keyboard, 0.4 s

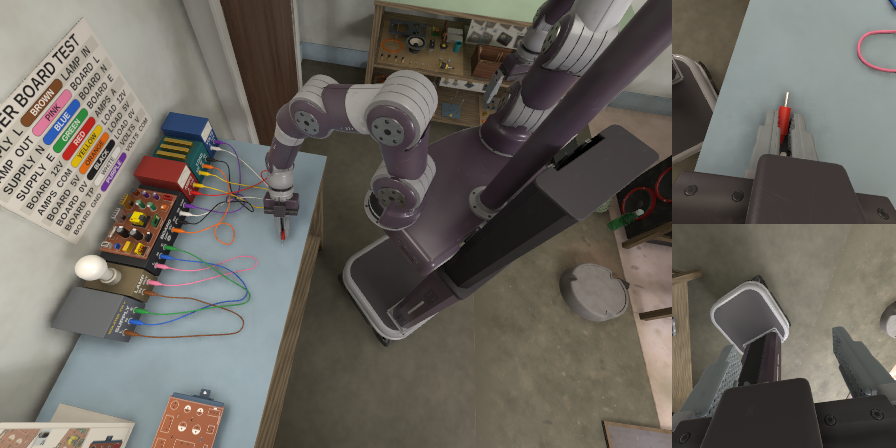R 530 646 764, 0 100 0, 97 0 24, 94. L -131 854 393, -3 86 -51, -100 0 5, 13. Base. Camera 872, 3 90 44, 100 -4 0

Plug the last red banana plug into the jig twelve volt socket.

L> r3 x13
